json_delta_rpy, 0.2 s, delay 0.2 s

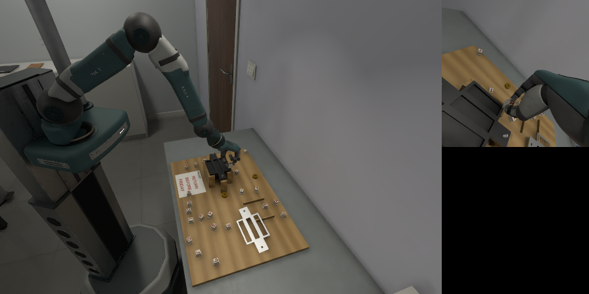R 557 232 135, 4 -6 -100, 87 48 1, 6, tips 15 32 124, 16 60 125, 7 44 72. Base. Camera 667 -475 773, -17 77 -61, 98 22 1

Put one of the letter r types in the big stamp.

{"arm": {"position": {"x": -0.1, "y": -0.3, "z": -3.1}, "grip": 0.03}}
